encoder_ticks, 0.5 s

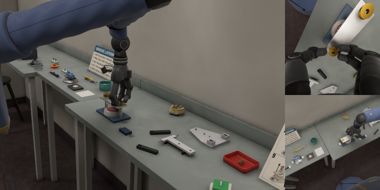R joints 118 37 -117 126 -70 12 139, 617 -159 900, 1 0 -100, 81 59 0, 29, tips 0 -26 159, 15 26 160, -15 25 160. Torso joints 588. Camera -23 -1300 1413, 52 78 -34, 84 -54 4
3390,2467,713,3478,1257,2181,3634,29,0,-26,159,15,26,160,-15,25,160,588

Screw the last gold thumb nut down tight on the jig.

3409,2460,685,3476,1279,2187,3030,29,0,-26,159,15,25,160,-15,26,160,588
